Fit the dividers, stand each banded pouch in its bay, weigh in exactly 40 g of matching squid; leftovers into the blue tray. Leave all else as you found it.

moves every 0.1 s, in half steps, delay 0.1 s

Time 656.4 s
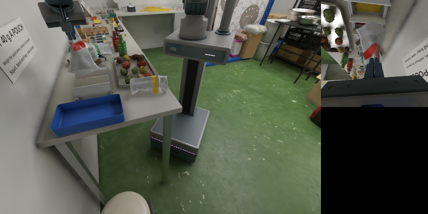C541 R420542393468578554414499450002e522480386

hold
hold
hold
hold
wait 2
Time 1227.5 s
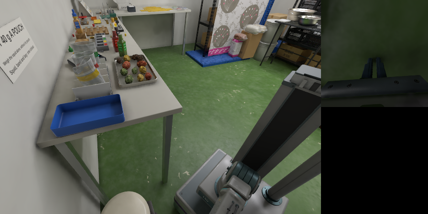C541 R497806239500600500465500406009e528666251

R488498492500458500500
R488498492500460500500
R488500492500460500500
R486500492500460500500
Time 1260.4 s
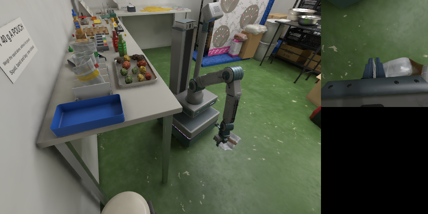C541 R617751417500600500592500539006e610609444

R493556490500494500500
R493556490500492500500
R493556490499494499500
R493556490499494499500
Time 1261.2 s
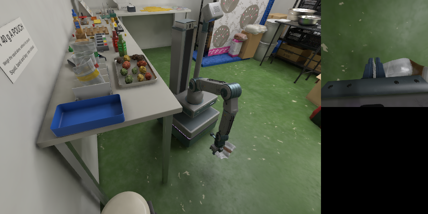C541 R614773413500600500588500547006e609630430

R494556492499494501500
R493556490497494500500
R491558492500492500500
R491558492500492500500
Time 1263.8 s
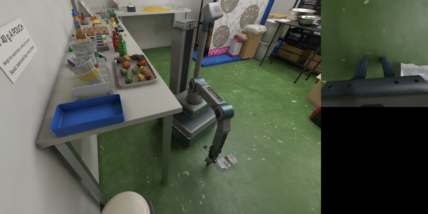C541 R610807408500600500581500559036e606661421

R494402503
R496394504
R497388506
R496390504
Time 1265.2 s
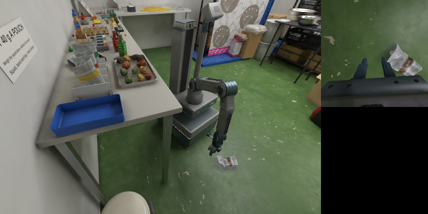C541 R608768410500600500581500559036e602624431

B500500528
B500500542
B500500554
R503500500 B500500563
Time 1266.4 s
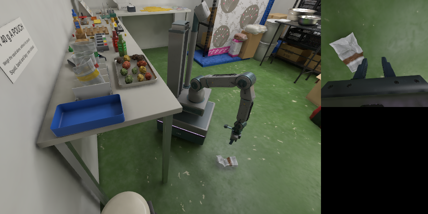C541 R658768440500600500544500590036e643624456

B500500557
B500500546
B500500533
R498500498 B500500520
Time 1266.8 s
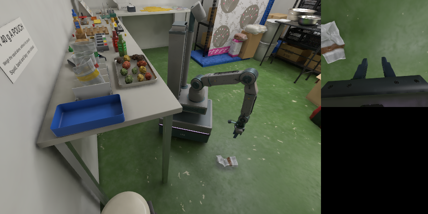C541 R670768456500600500528500596036e653624470

B501500507
B508500500
B519500498
B533500499
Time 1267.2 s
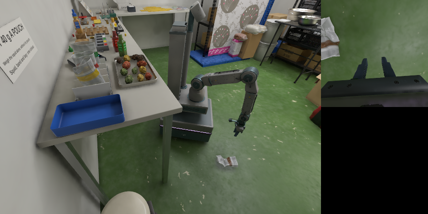C541 R673768460500600500524500597036e656624472

B544500499
B554500499
B562500499
B567500500
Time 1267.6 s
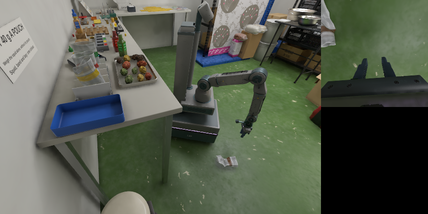C541 R689768456500600500524500597036e671624469

B569500500
B569500500
B566500500
B561500500
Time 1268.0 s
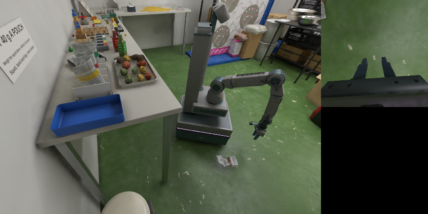C541 R717768450500600500524500597036e699624463

B553500500
B544500499
B532500499
B519500500
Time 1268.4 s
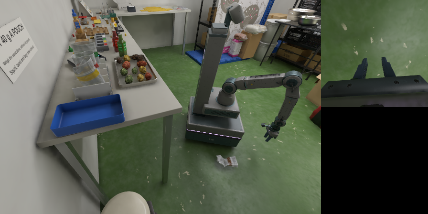C541 R739768446500600500524500597036e721624458

hold
hold
hold
hold
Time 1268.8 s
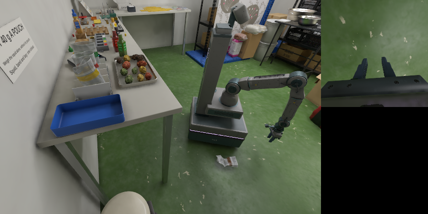C541 R743768445500600500525500597036e725624457

hold
E496501
E478504
E448510
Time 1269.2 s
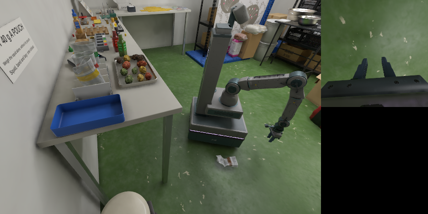C541 R743768445500600500525500597036e725624457

E413516
E382522
E363525
E358526
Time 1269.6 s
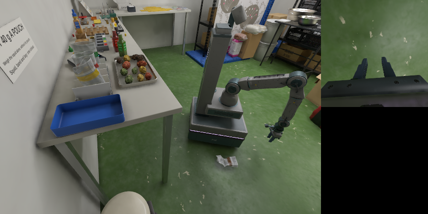C541 R743768445500600500524500597036e725624457

E370524
R499500498 E395519
E431512
hold
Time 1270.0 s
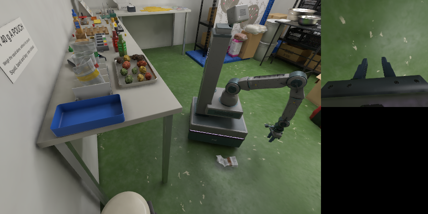C541 R743768445500600500524500597036e725624457

hold
hold
hold
hold
hold
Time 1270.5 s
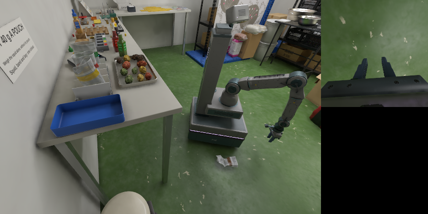C541 R743768445500600500524500597036e725624457

R485510476502494513503
R470518450505490525500
R462526432505486532500
R459524428506484535500
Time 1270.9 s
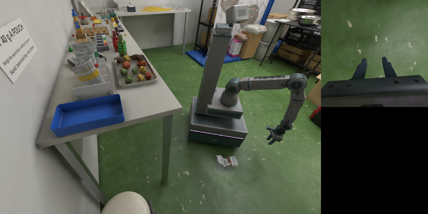C541 R739770438489599502520500598039e726627456

R457526427507484538500
R456524425505484537500
R455526426506484535500
R456526429506484535500
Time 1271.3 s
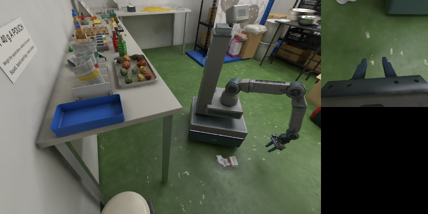C541 R731776423464593504509499600039e730640452

R453528436505484537500
R447530442505486537500
R433536455507490538500
R420540467507494538500
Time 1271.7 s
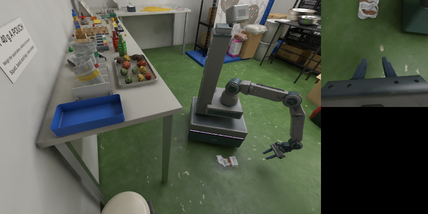C541 R721781411441581504499495600039e731657448

R415544477506496540500
R413544481506496540500
R411546484506496540500
R411544484507496538500
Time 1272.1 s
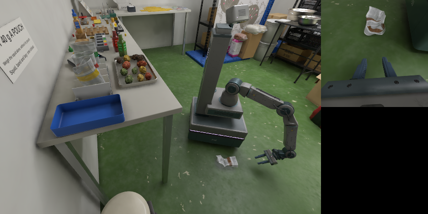C541 R703790406421561506499489599039e729678446

R421540487506496535500
R436532488506496528500
R463520494502498517500
hold
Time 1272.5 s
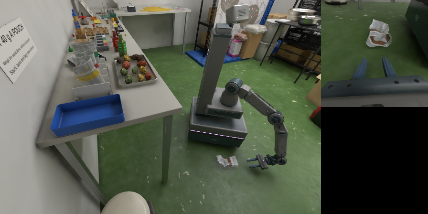C541 R688798403409542506499484599039e723699445

hold
hold
R483500507
R464502512
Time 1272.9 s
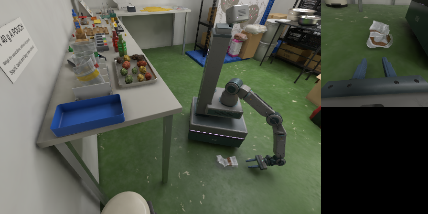C541 R688798403409541506499485599039e721702445

R453504516
R453504516
R456504515
R459506512
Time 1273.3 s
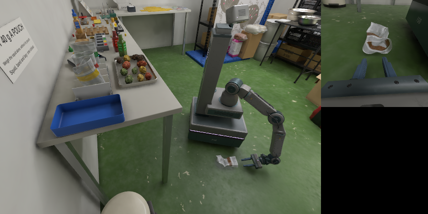C541 R678799406409541506499485599039e723699445

R464506508
R468504505
R470504505
R473504504
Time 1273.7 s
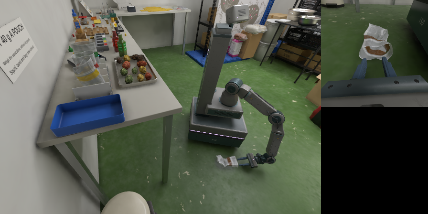C541 R671800408409541506499485599039e722698444

R483502502
R493500501
hold
hold
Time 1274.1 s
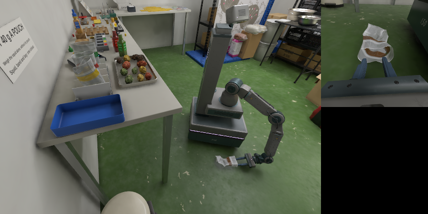C541 R668800408409541506499485599039e722697443

hold
hold
hold
hold
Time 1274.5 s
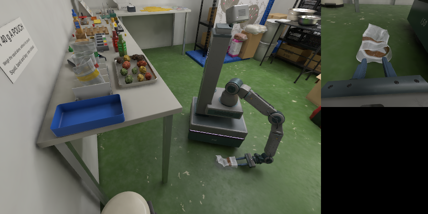C541 R668800408409541506499485599039e722697443

hold
hold
hold
hold
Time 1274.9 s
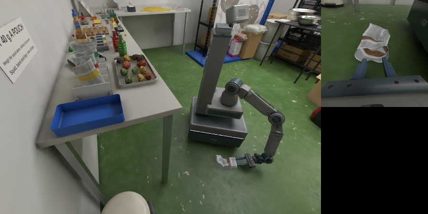C541 R668800408409541506499485599039e722697443

hold
hold
hold
hold
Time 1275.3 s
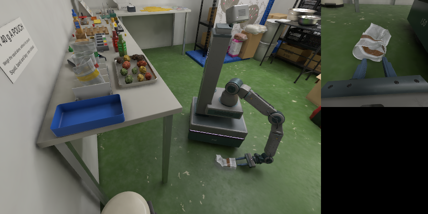C541 R668800408409541506499485599039e722697443

hold
hold
hold
hold
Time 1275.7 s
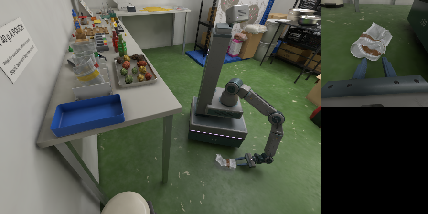C541 R668800408409541506499485599039e722697443

hold
hold
hold
hold
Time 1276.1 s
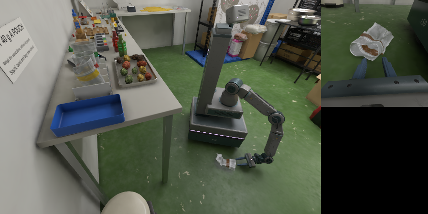C541 R668800408409541506499485599039e722697443

hold
hold
hold
hold
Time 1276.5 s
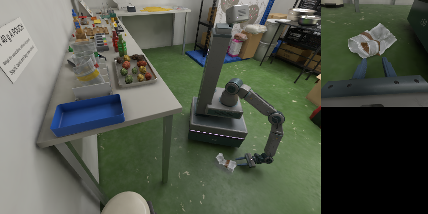C541 R668800408409541506499485599039e722697443

hold
hold
hold
hold
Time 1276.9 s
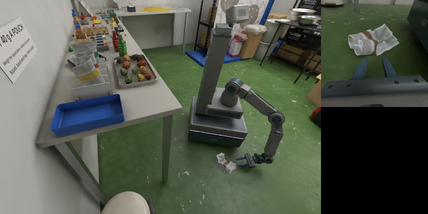C541 R668800408409541506499485599039e722697443

hold
hold
hold
hold
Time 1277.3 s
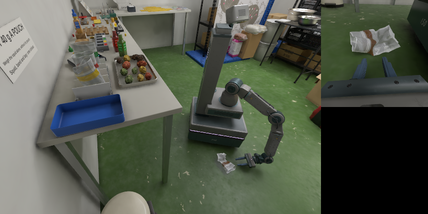C541 R668800408409541506499485599039e722697443

hold
hold
R488502501
R477504501
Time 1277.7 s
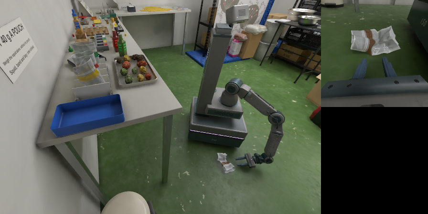C541 R668800408409541506499485599039e722697443

R471504503
R471504503
R473504504
R474504502
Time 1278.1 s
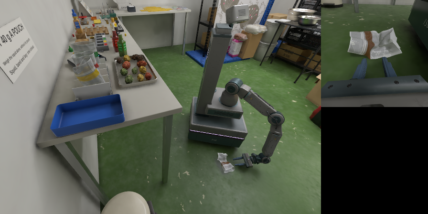C541 R662801409409541506499485599039e721698442

R477504501
R474504502
R474504502
R474502502
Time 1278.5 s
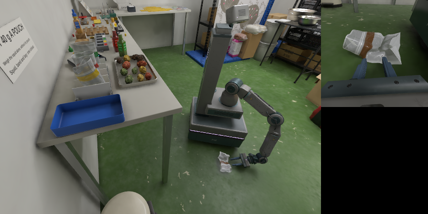C541 R657802409409541506499485599039e720698442

R475504500
R477504501
R486502501
hold
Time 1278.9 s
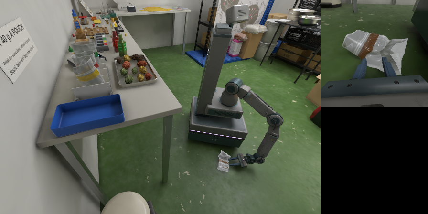C541 R652803410409541506500485599039e718699441

hold
R500500500500498500500
hold
hold
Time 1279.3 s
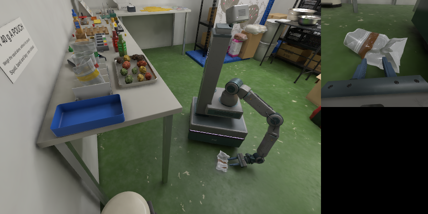C541 R652803410409541505499485599039e718699441

hold
hold
hold
hold
